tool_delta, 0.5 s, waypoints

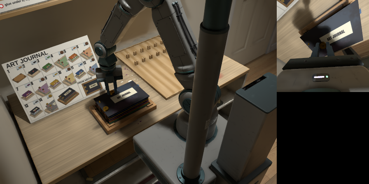R -160 729 843, 0 100 -4, 99 1 15, 22. Base. Camera 863, -4 66 75, 100 5 0

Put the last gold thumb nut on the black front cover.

R487456501499504457478 B500500500
